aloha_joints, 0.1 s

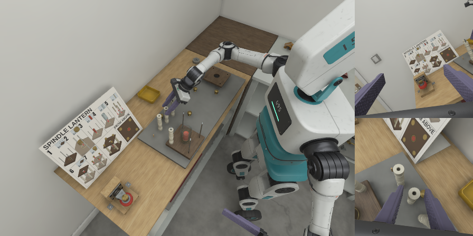R joints 73 45 -72 102 -122 72 40, 600 -177 140, 53 15 -83, 28 -96 0, 45. L joints -10 35 58 116 108 -75 114, 418 418 315, 83 -55 -7, -53 -75 -40, 128. Torso joints 396. Base. Camera 553 500 1012, -1 -58 -82, -100 0 2
[-0.179, 0.605, 1.007, 2.023, 1.885, -1.315, 1.987, 1.00, 1.275, 0.786, -1.258, 1.782, -2.126, 1.254, 0.705, 0.36, 0.396, 0.000, 0.000, 0.000]

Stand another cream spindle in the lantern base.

[-0.179, 0.605, 1.007, 2.023, 1.885, -1.315, 1.987, 1.00, 1.269, 0.786, -1.261, 1.781, -2.132, 1.248, 0.706, 0.07, 0.396, 0.000, 0.000, 0.000]
